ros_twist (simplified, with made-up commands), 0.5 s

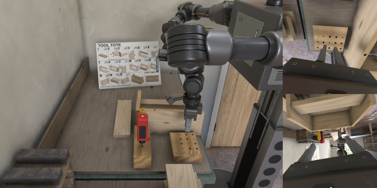R 399 -174 267, 10 84 -53, -99 6 -9, 98. L 354 134 150, 0 0 -100, -21 -98 0, 22. Base. Camera 585 860 741, -4 -86 -51, -100 4 1

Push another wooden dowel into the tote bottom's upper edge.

right_twist: {linear: {x: 0.168, y: 0.053, z: -0.007}, angular: {x: -0.50, y: -0.88, z: 0.77}}
right_gripper: {position: 0.098}
left_twist: {linear: {x: -0.020, y: 0.091, z: -0.043}, angular: {x: 0.00, y: 0.00, z: -0.12}}
left_gripper: {position: 0.022}
cmd_vel: {linear: {x: 0.000, y: 0.000}, angular: {z: 0.000}}
